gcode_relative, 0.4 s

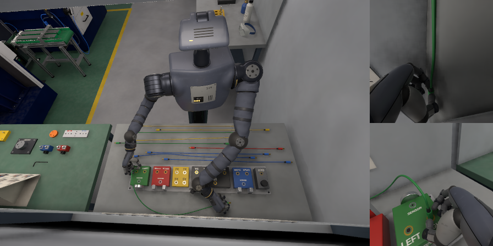R 362 -448 51, 57 39 -72, 60 -80 3, 10, tips 18 29 107, 17 65 108, 6 43 74, -10 41 65, -22 39 60. L 594 66 3, -1 80 -60, -100 -1 0, 1, tips 17 -35 106, 19 -58 107, 7 -43 68, -10 -40 61, -21 -40 55. Base. Camera 634 -98 1053, -49 -1 -87, 11 99 -8

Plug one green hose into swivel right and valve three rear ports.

T1 G91 G1 X0.0 Y0.0 Z0.0 A0.0 B0.0 C0.0 S10.6
T2 G91 G1 X-0.1 Y0.1 Z6.9 A0.0 B0.0 C0.0 S0.3
T2 M100 (middle) 0.0 0.0 -3.0
T2 M100 (ring) 0.1 -0.4 -1.5
T2 M100 (little) -0.4 -1.2 -2.1
